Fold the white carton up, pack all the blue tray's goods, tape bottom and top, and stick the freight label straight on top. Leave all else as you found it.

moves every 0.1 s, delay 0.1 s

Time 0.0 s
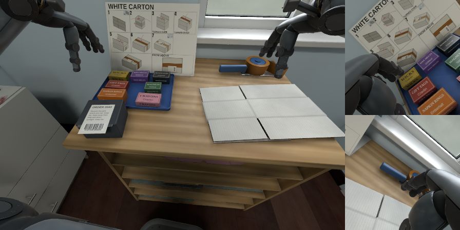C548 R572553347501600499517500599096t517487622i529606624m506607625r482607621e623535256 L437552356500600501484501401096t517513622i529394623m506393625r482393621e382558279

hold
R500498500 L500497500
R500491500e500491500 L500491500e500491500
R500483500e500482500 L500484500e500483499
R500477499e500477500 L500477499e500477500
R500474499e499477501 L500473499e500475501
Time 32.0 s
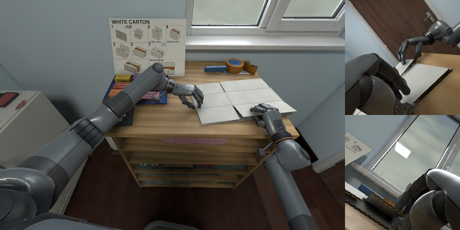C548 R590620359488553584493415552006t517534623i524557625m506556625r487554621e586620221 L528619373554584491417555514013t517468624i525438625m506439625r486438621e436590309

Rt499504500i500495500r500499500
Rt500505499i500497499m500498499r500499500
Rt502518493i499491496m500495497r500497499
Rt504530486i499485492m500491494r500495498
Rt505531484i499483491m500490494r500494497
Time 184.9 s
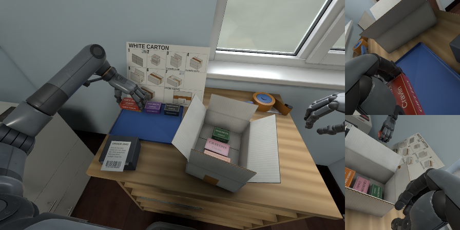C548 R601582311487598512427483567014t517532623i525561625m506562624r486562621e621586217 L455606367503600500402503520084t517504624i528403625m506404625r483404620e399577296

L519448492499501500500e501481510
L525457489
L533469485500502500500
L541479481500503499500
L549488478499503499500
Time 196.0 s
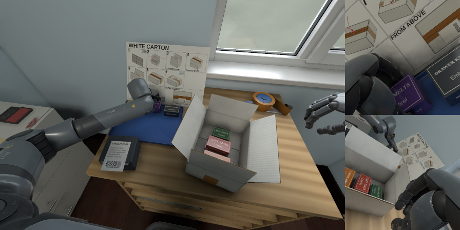C548 R601582311487598512427483567014t517532623i525561625m506562624r486562621e621585217 L477632386500600503487503401051t517485624i527418625m506418624r484418621e407586297

L503461499
L507450498
L510442497
L512439496e505477516
L513441494e507476516
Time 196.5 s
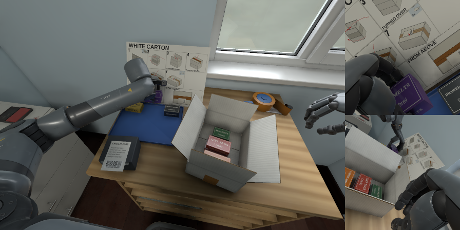C548 R601582311487598512427483567014t517532623i525561625m506562624r486562621e621586217 L480607385500600504487504401050t517485624i527418625m506418624r484418621e408578303

L516446490500501500500e510480515
L521456485500502500500e512484514
L527467479500503500500
L533476474499504501500
L539486468499504500500
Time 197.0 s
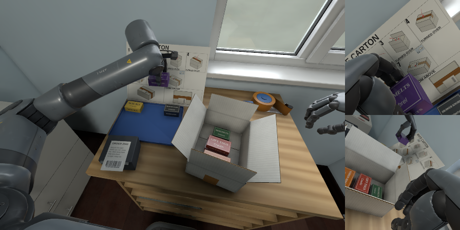C548 R601581311487598512427483567014t517532623i525561625m506562624r486562621e622585217 L492583377501600504484504401050t517485624i527418625m506418624r484418621e414570310

L544494463500505500500
L545498460500506500500
L546499459500506500500t503474494m500505499r500505499
L546500459500505500500
L546500459500505500500e534498510
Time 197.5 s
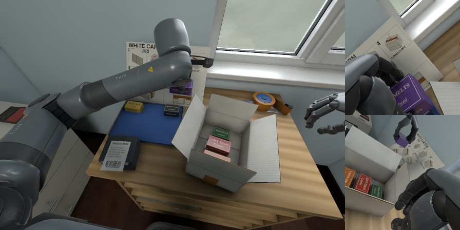C548 R601581311487598512427483567014t517532623i525561625m506562624r486562621e622585217 L516580356501600504475504403051t517485624i527418625m506418624r484419621e429571316

L546499459499506500500e536496509
L546500459499506500500e539497507
L542504463500505500500e537499504
L538508467500505500500e533501501
L531517472500504499500e525505498
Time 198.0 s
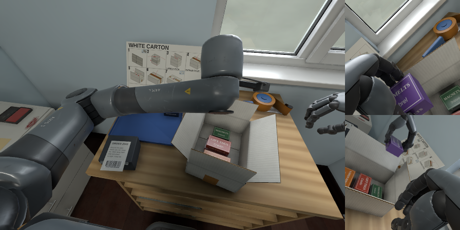C548 R601581311487598512427483567014t517532623i525561625m506562624r486562621e621585217 L540582335501600503465503406051t517485623i527418625m506418624r484419621e449570319

L523525479500503499500
L514535486
L507542492500501500500
L503547496
L501547499
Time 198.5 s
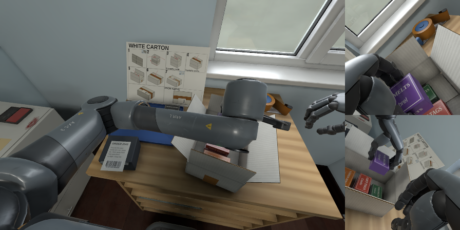C548 R601582311487598512427483567014t517532623i525561625m506562624r486562621e621586217 L550600326501600503462503408051t517485623i527418625m506418624r484419621e452579316

L499541500e491513495
L499533500
L499524500
L500517499
L500511499
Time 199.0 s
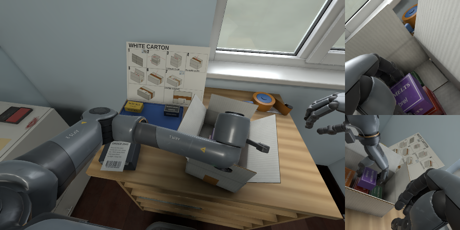C548 R601582311487598512427483567014t517532623i525561625m506562624r486562621e621585217 L550619326501600503461503408051t517485623i527418625m506418624r484419621e450584314

L500505500
L499502500
hold
hold
hold
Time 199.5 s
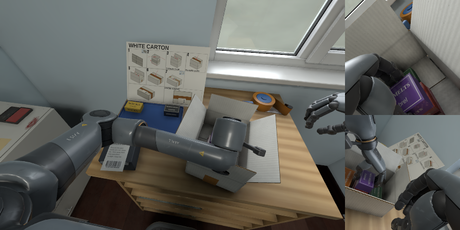C548 R601582311487598512427483567014t517532623i525561625m506562624r486562621e621585217 L550621326501600503461504408051t517485623i527418625m506418624r484419621e449585313

Lt501487498i499509499m500503499r500502500
Lt500501500i500501500m500501500r500501500
Li500499500m500499500r500499500
Lt500501500i500498500m500498500r500498500
Lt500501500i500497500m500497500r500497500
Li500497500m500497500r500497500
Lt500510500i501492500m500492500r499492500
Lt500509500i501494500r499494500
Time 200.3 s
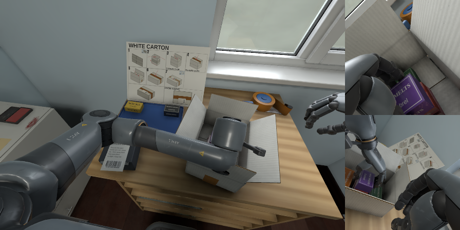C548 R601582311487598512427483567014t517532623i525561625m506562624r486562621e621585217 L550621326501600503461504408058t517489624i527414625m506414624r484415621e449585313

Lt500507500i500497500m500497500
Lt500502500
L500496500i500501500
L500489500
L500476500
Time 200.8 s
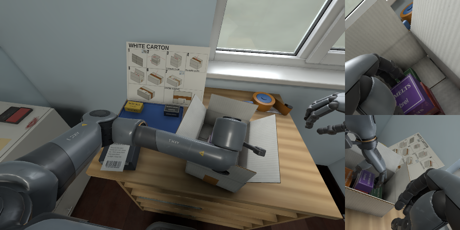C548 R601582311487598512427483567014t517532623i525561625m506562624r486562621e621585217 L550619326501600503462503408071t517497624i528410625m506410624r484410621e449584314

L501462500e505485507
L500451500e507480509
L499444501500501500500e508478509
L497447504500504500500e504479508
L493454510500507500500
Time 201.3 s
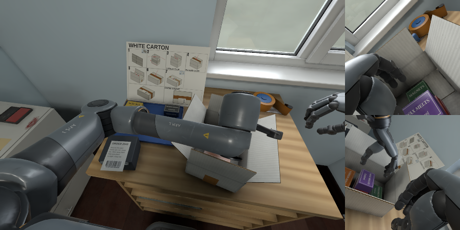C548 R601582311487598512427483567014t517532623i525561625m506562624r486562621e621585217 L549596326502600503460504408071t517497624i527410625m506410624r484410621e452574318

L486466517500512500500t500506500i501494500m500494500r499494500
L480478524499518500500t500511500i501489500m500489500r499490500
L474488531499523500500i501490500r499491500
L471495534500526500500m500494500r499494500
L471498535500527499500
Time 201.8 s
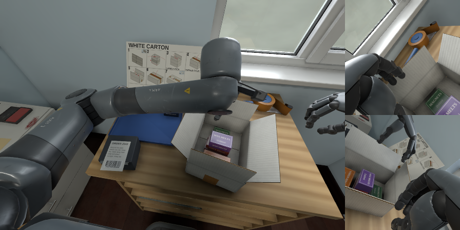C548 R601581311487598512427482567014t517532623i525561625m506562624r486562621e621585217 L540582339502600502433503426092t517507624i529399625m506400624r483401621e436571318

L471498535500527499500
L471498536500527500500
L471498536500527500500
L471498536500527499500
L470499536500527499500
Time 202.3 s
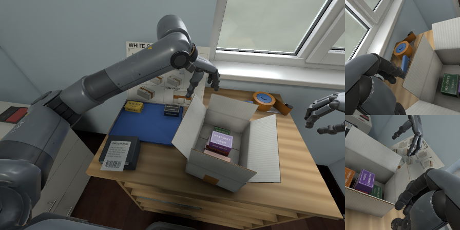C548 R601581311487598512427482567014t517532623i525561625m506562624r486562621e621585217 L524581358503600501405503468093t517508623i529399625m506399624r483399621e425569315

L472501534500525500500
L474506531500523500500
L476514526501519500500
L479523521501514500500
L481531516501510501500
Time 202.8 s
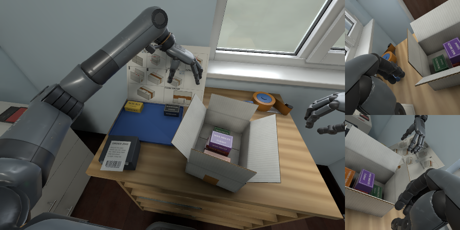C548 R601581311487598512427483567014t517532623i525561625m506562624r486562621e621585217 L509585374504600499401504510093t517508623i529399625m506399624r483399621e429567317

L484540511500506501500
L486546507
L488547505
L490539503
L493526502e496507496
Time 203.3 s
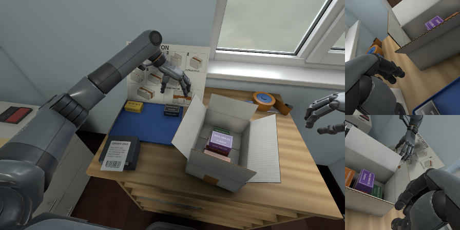C548 R601581311487598512427483567014t517532623i525561625m506562624r486562621e621585217 L501610379503600499402503517093t517508623i529399625m506399624r483399621e428575314

L497514501
hold
L500501500
hold
hold
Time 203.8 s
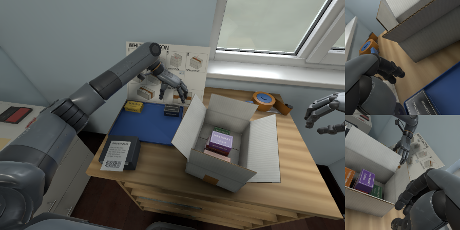C548 R601581311487598512427483567014t517532623i525561625m506562624r486562621e621585217 L500613380503600499402503517093t517508623i529399625m506399624r483399621e428576314

L499504500
L500509499
L500516497500499500500
L500523496500498500500
L500527496
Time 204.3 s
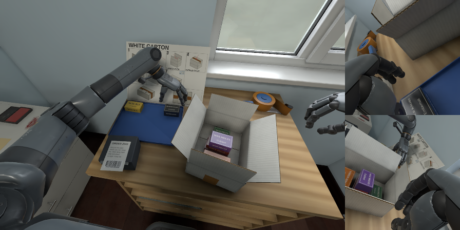C548 R601581311487598512427483567014t517532623i525561625m506562624r486562621e621585217 L500620379503600499401503516093t517508623i529399625m506399624r483399621e427579313

L500526497500499499500
L500523498
L500518499
L500512499
L500507499
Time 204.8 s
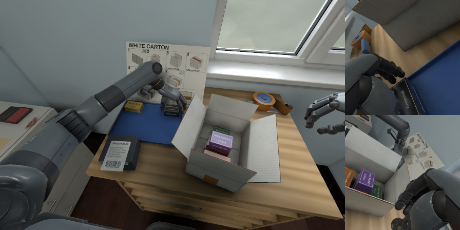C548 R601581311487598512427483567014t517532623i525561625m506562624r486562621e621585217 L500631378504600499401504515093t517508623i529399625m506399624r483399621e428583311

hold
hold
Lt500497500i500502500m500503500r500503500
Lt500491500i499508500m500509500r501508500
Lt500488500i499511500m500512500r501512500
Lt500489500i499510500m500512500r501512500
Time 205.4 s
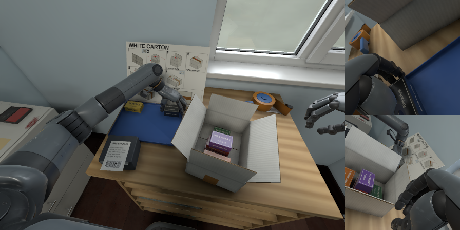C548 R601581311487598512427483567014t517532623i525561625m506562624r486562621e621585217 L500632378504600499401504515081t517502624i528405625m506404624r483404621e428584311

Lt500502500i499510500m500512500r501512500
Lt500494500i500501500m500501500r500501500
Lt500480500i500503500m500499500r500501500
Lt501467499i500506501m500501500
Lt501469498i499512500m500506499r500503500
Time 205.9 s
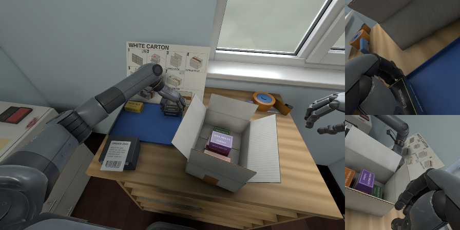C548 R601581311487598512427483567014t517532623i525561625m506562624r486562621e621585217 L500632378503600499401504515072t517498623i528409625m506409625r484410621e428584311

Li499516500m500510499r500504500
L500500500
hold
Li499515500
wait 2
L500494500
L500486500
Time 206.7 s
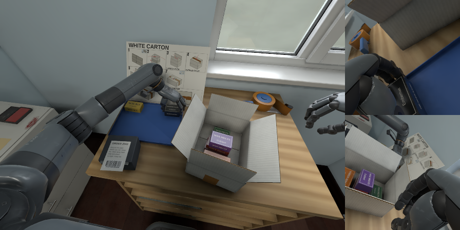C548 R601581311487598512427483567014t517532623i525561625m506562624r486562621e621585217 L500631378503600499401503515070t517496624i528409625m506409624r483409621e428583311

L502473500
L504461498
L507449497e495480506
L509442496
L511439495
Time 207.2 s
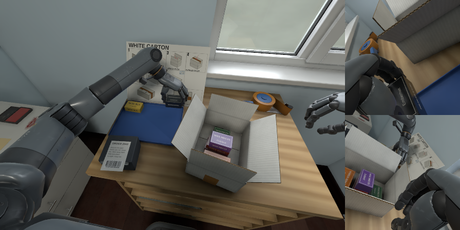C548 R601582311487598512427483567014t517532623i525561625m506562624r486562621e621585217 L503609377504600500401504515070t517496624i528409625m506409624r483409621e426575314

L512442493
L514448488500501501500
L516456480500502500500
L519467471500503500500
L520477463500504500500
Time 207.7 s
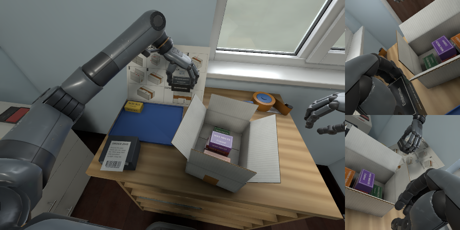C548 R601582311487598512427483567014t517532623i525561625m506562624r486562621e621585217 L511583368503600500402503517070t517496624i528409625m506409624r483409621e428567317

L523488455500505500500e497501499
L526495449499505500500e497504498
L527498445499506500500
L527499443499507499500
L527500444500506499500
